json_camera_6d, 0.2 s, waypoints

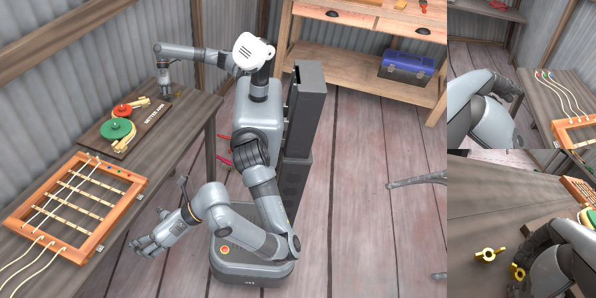R -293 -293 1750, 0 70 72, 5 72 -69, 26, tips 17 26 124, 25 68 124, 6 68 124, -13 40 67. L -208 216 901, -67 13 73, 44 -73 53, 96, tips 17 13 122, 29 -106 123, 6 -107 125, -18 -107 121. Base. Camera 1077, 1 -69 -72
{"right": {"position": [-0.293, -0.293, 1.750], "rotation": [0.999, -0.034, 0.035, 0.049, 0.717, -0.695], "gripper": 0.026, "thumb": [0.017, 0.026, 0.124], "index": [0.025, 0.068, 0.124], "middle": [0.006, 0.068, 0.124], "ring": [-0.013, 0.040, 0.067]}, "left": {"position": [-0.208, 0.216, 0.901], "rotation": [-0.604, -0.674, -0.426, 0.438, -0.727, 0.529], "gripper": 0.096, "thumb": [0.017, 0.013, 0.122], "index": [0.029, -0.106, 0.123], "middle": [0.006, -0.107, 0.125], "ring": [-0.018, -0.107, 0.121]}, "base": [0.000, 0.000, 0.000]}

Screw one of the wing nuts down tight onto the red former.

{"right": {"position": [-0.293, -0.292, 1.752], "rotation": [0.999, -0.035, 0.036, 0.050, 0.717, -0.696], "gripper": 0.026, "thumb": [0.017, 0.027, 0.124], "index": [0.025, 0.067, 0.124], "middle": [0.006, 0.067, 0.124], "ring": [-0.013, 0.040, 0.067]}, "left": {"position": [-0.208, 0.216, 0.901], "rotation": [-0.604, -0.674, -0.426, 0.438, -0.727, 0.529], "gripper": 0.096, "thumb": [0.017, 0.013, 0.122], "index": [0.029, -0.106, 0.124], "middle": [0.006, -0.107, 0.125], "ring": [-0.018, -0.107, 0.121]}, "base": [0.000, 0.000, 0.000]}
